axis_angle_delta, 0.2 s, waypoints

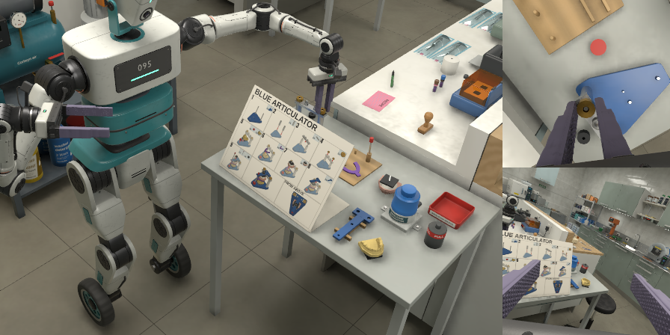R 341 -254 1247, 59 80 -7, 79 -57 23, 128. L 384 581 952, 0 1 -100, -36 -93 -1, 26. Base. Camera 1530 -913 2218, -54 54 -64, 68 73 5

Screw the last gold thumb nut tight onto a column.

left position: 0.0 0.0 0.0; rotation: -0.33 0.17 -0.93 0.1; gripper: 0.0
base: 0.0 0.0 0.0
